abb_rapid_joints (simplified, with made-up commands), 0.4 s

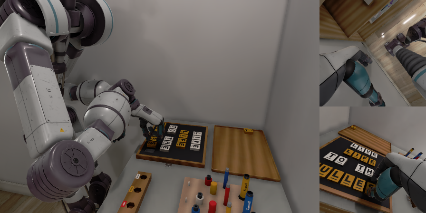R joints 52 36 -87 138 3 -99 97, 383 20 876, 2 14 -99, 100 -9 1, 11, tips 21 36 153, 23 81 155, 9 54 90. L joints -31 6 0 140 0 -110 0, 62 233 768, -77 10 -63, -63 -2 78, 119, tips 21 14 152, 30 -130 154, 6 -130 154. Torso joints 542. Base. Camera 603 -848 1374, -20 91 -36, 98 22 1
T_ROB_R: MoveAbsJ [51.6,35.6,-86.7,137.7,2.6,-98.6,96.8], v10, fine, tool0;
T_ROB_R: g_MoveTo 11.5;
T_ROB_R: Set_thumb [21.3,35.5,153.3];
T_ROB_R: Set_index [23.0,80.5,154.8];
T_ROB_R: Set_middle [9.0,54.3,90.0];
T_ROB_L: MoveAbsJ [-31.4,6.3,0.0,140.4,0.2,-110.0,0.5], v10, fine, tool0;
T_ROB_L: g_MoveTo 119.0;
T_ROB_L: Set_thumb [21.4,13.5,151.9];
T_ROB_L: Set_index [29.9,-129.6,153.6];
T_ROB_L: Set_middle [5.8,-130.1,154.5];
Set_torso [541.7];
Set_base [0.0,0.0,0.0];

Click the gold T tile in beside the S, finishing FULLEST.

T_ROB_R: MoveAbsJ [55.9,31.3,-83.8,131.3,8.7,-96.5,93.7], v200, fine, tool0;
T_ROB_R: g_MoveTo 12.6;
T_ROB_R: Set_thumb [21.5,34.9,153.3];
T_ROB_R: Set_index [22.7,81.2,154.8];
T_ROB_R: Set_middle [8.0,54.3,92.4];
T_ROB_L: MoveAbsJ [-31.4,6.3,0.1,140.2,0.3,-109.9,0.5], v10, fine, tool0;
T_ROB_L: Set_thumb [21.3,13.5,151.9];
